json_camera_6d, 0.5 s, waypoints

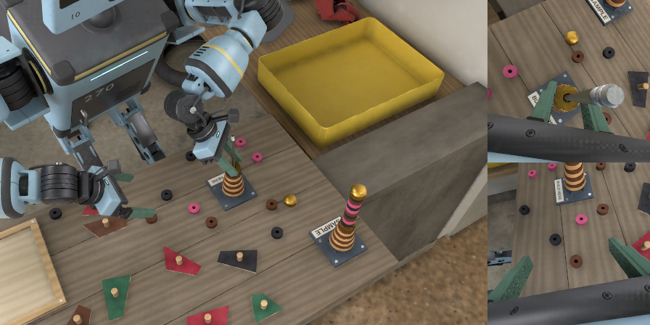R -248 77 1110, 59 15 80, 54 66 -52, 110. L -23 6 1167, 53 62 57, -24 76 -60, 35. Base. Camera 1033, 1 -63 -78
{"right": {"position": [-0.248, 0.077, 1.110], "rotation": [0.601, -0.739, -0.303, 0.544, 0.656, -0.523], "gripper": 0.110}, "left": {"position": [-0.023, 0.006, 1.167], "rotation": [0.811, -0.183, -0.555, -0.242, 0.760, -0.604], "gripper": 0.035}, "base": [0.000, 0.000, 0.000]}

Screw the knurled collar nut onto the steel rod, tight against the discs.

{"right": {"position": [-0.248, 0.077, 1.110], "rotation": [0.602, -0.739, -0.303, 0.544, 0.656, -0.523], "gripper": 0.110}, "left": {"position": [-0.026, 0.007, 1.167], "rotation": [0.309, 0.273, -0.911, -0.930, 0.286, -0.229], "gripper": 0.025}, "base": [0.000, 0.000, 0.000]}
